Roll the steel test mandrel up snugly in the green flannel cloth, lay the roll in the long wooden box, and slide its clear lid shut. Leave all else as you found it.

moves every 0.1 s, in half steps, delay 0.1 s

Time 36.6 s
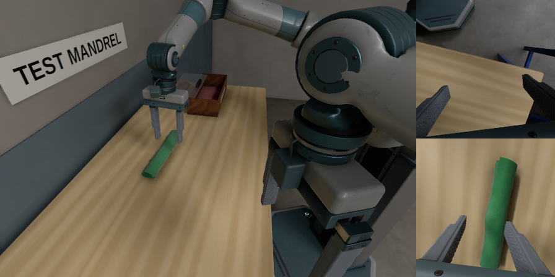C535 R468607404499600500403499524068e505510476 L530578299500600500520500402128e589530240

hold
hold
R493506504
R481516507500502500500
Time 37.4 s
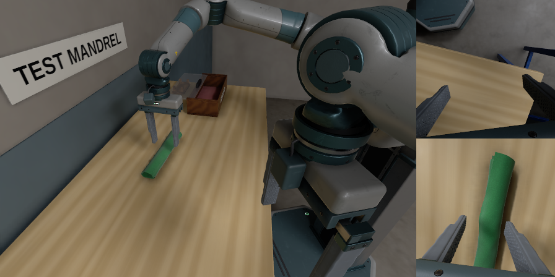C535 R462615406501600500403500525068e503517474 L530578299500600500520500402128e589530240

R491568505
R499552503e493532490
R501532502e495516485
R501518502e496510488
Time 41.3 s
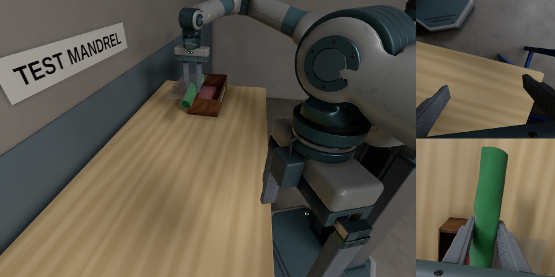C535 R486593478499600499402499522037e547517543 L530578299500600500520500402128e589530240

R552494637502498499500e599558571
R552494637502498499500e600562564
R552492637502496499500e598566556
R551494636e596568548
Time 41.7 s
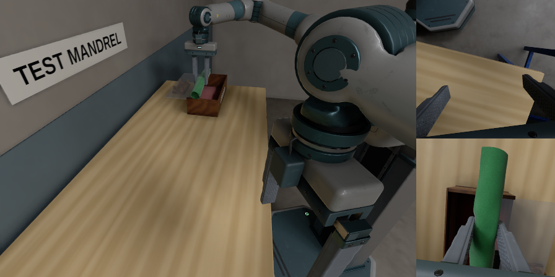C535 R494593500500600499402500521037e564528554 L530578299500600500520500402128e589530240

R549492628
R542492604
R532492576502498499500
R518490545
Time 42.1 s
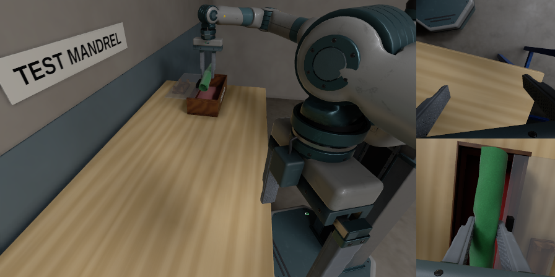C535 R501594520500600499402500520037e577538559 L530578299500600500520500402128e589530240

R510490520
hold
hold
hold
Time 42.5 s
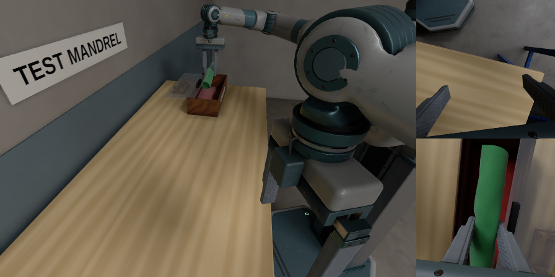C535 R502594524500600500402500519037e579539560 L530578299500600500520500402128e588530241

hold
hold
R503490496
R504490494
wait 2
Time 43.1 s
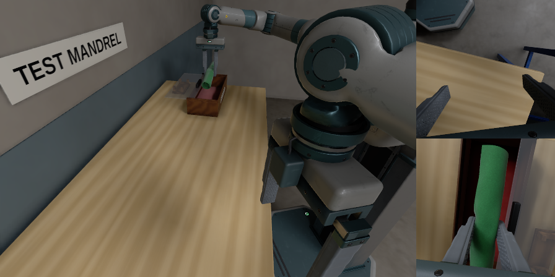C535 R503594523500600500402500519037e579539560 L530578299500600500520500402128e588530241

hold
R504504498
R505524497
R505556497
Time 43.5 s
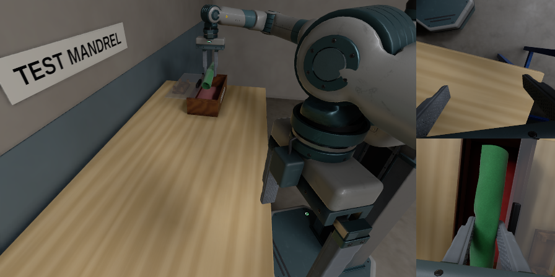C535 R503596523500600500402500519037e579539560 L530578299500600500520500402128e588530241

R507582496
R507600496
R505604497
R509592495
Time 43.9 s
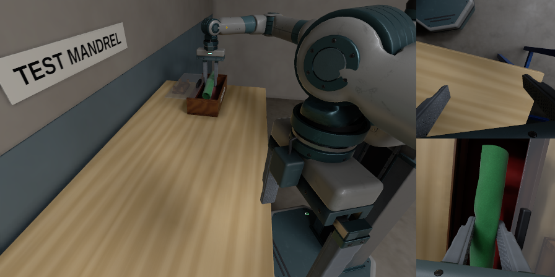C535 R503611523501600500402501519037e580541560 L530578299500600500520500402128e588530241

R510572497
R513552495
R512534496
R511518495
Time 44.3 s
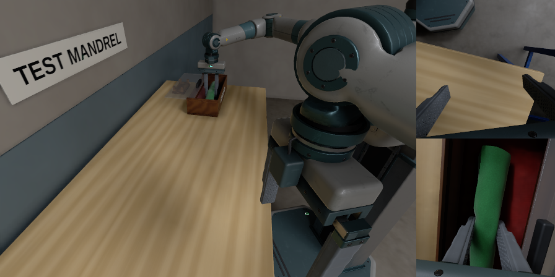C535 R505623523500600500402500519037e580542560 L530578299500600500520500402128e588530241

hold
hold
R506502499
hold
hold
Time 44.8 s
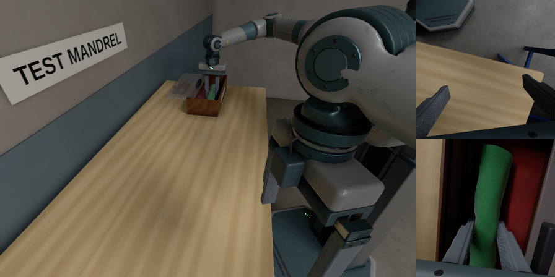C535 R505623523499600500402499519037e580542560 L530578299500600500520500402128e588530241

R506508499502500499511
hold
hold
hold
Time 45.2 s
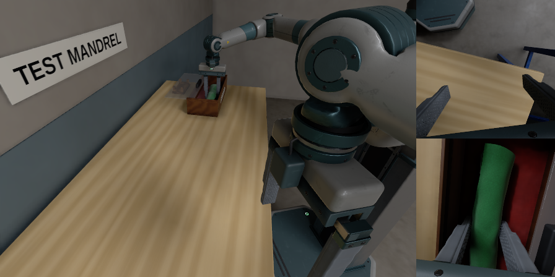C535 R505624523500600500402500519048e580542560 L530578299500600500520500402128e588530241

R504494498
R502480499
R502458499
R502422499
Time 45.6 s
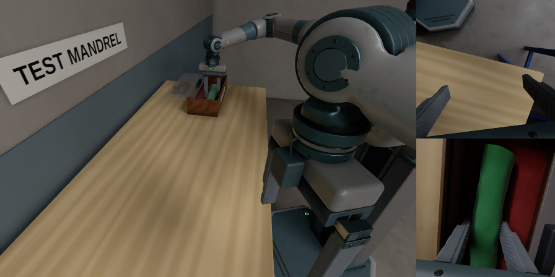C535 R505622523500600500402500519048e580542560 L530578299500600500520500402128e588530241

R500392500
R491372500
R478370505
R446402509499500498500
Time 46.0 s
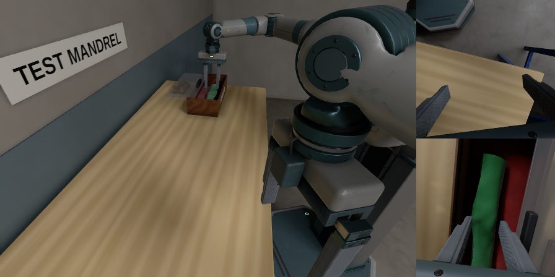C535 R504605523499600500402499519048e580541560 L530578299500600500520500402128e588530241

R418442515
R411488514
R423518512
R461534507
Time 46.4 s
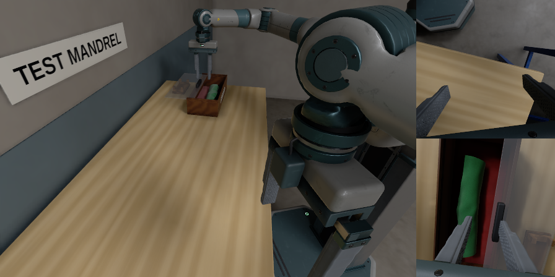C535 R491599525501600500402501519048e569535557 L530578299500600500520500402128e588530241

R498540501
R533530494
R555518490
R578506485
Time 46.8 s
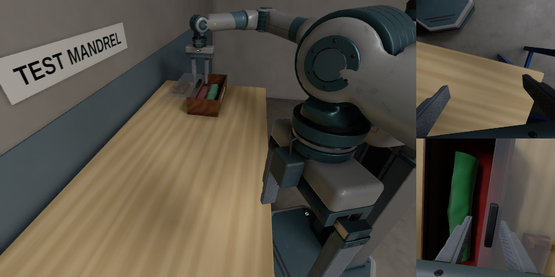C535 R492604525500600500402500519048e571536558 L530578299500600500520500402128e588530241

R595502483
R607500481
R609498481
R596498482
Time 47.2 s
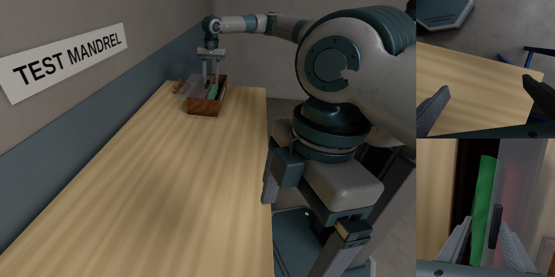C535 R508605522499600500402499519048e583542561 L530578299500600500520500402128e588530241

R580498484
R559498488e538524505
R545498491
hold
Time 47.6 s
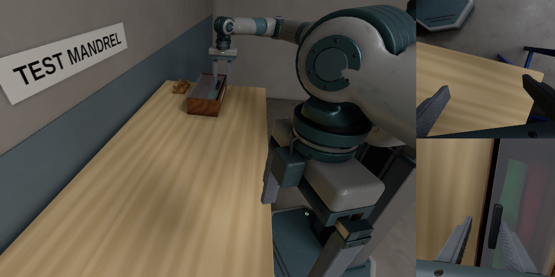C535 R518605520500600500402499519048e592546562 L530578299500600500520500402128e588530241

R516498496
hold
hold
hold
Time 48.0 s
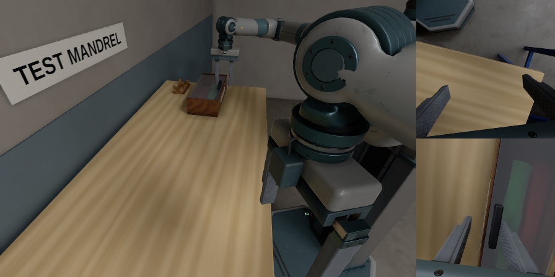C535 R519605520499600500402499519050e593547562 L530578299500600500520500402128e588530241

R502486499
R496468500499500498526
R497432499
R503400496500500500540
R520382495500500500538
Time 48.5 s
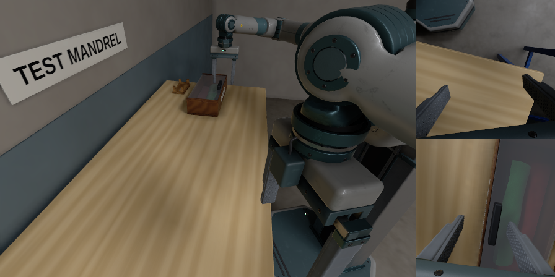C535 R519599520500600500402500519089e591546562 L530578299500600500520500402128e588530241

R534378492500500500525
R539398493
R535422494
R525454496
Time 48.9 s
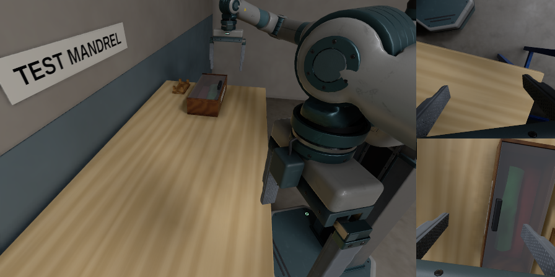C535 R523581519499600500402499519128e590544562 L530578299500600500520500402128e588530241

hold
hold
hold
hold
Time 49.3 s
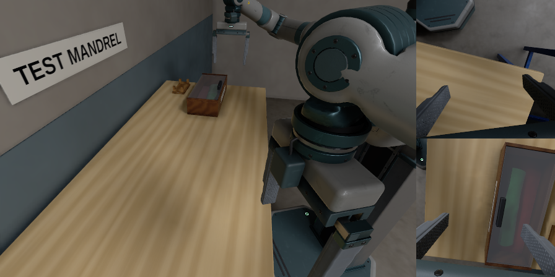C535 R525578519499600500402500519128e590544562 L530578299500600500520500402128e588530241

hold
hold
R502498499
R500498500
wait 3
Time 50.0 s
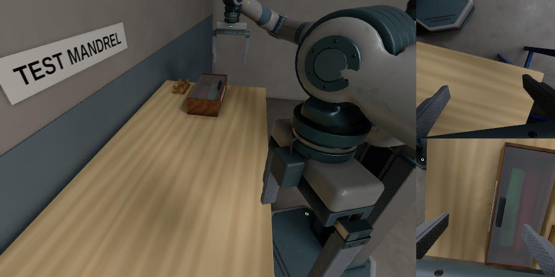C535 R525577519500600500402500519128e590544562 L530578299500600500520500402128e588530241

hold
hold
hold
hold
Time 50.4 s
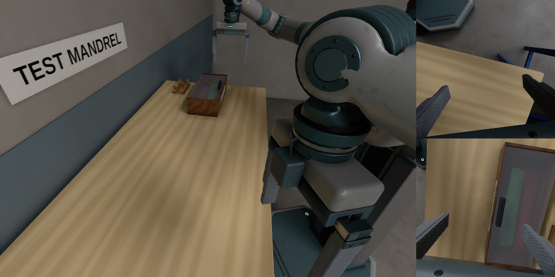C535 R525577519500600500402500519128e590544562 L530578299500600500520500402128e588530241

hold
hold
hold
hold
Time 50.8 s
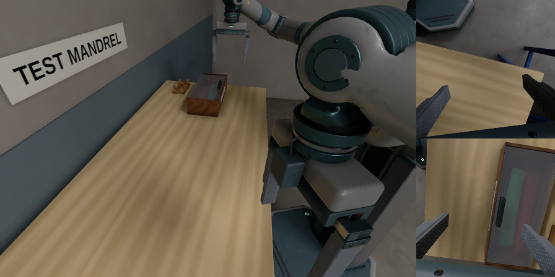C535 R525577519500600500402500519128e590544562 L530578299500600500520500402128e588530241

done
